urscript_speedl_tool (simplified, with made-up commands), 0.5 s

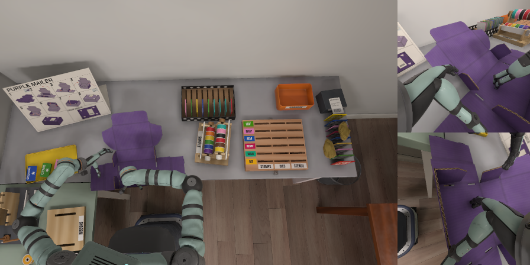R -336 1374 129, 28 90 -34, -57 44 69, 81, tips 13 -31 89, 18 110 89, 4 107 92. L -484 1328 206, 53 79 -30, -29 -17 -94, 81, tips 13 29 91, 17 -107 91, 4 -108 92. Base. Camera 2206, -1 96 27, 100 1 0

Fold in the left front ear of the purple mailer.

right: speedl(in_tool([0.000, 0.000, 0.000, 0.00, 0.00, 0.00]), a=5)
right: rq_move(0)
right: set_thumb([0.000, 0.000, 0.000])
right: set_index([0.000, 0.000, 0.000])
right: set_middle([0.000, 0.008, -0.001])
left: speedl(in_tool([0.055, -0.043, 0.046, 0.28, 0.18, -0.60]), a=5)
left: rq_move(0)
left: set_thumb([0.000, 0.000, 0.000])
left: set_index([0.000, 0.000, 0.000])
left: set_middle([0.000, 0.000, 0.000])
set_base([0.000, 0.000, 0.000])
